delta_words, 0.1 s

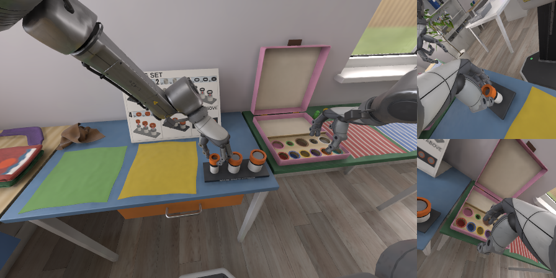R 360 332 360, 0 100 0, 3 0 100, 60, tips 12 13 134, 26 89 135, 7 89 136, -11 44 71. L 18 403 349, 0 100 0, -89 0 45, 29, tips 15 -28 133, 27 -73 135, 7 -75 135, -11 -47 60. Base. Head -8 42. Camera 1249, 0 67 74, 100 0 0

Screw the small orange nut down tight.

R right 0 open 1t500500501i500500500m500500500r500499500 L left 1 down 1 tipaway 0 close 2t500501500i499499500m500500500r500501500 B500500500 E501500
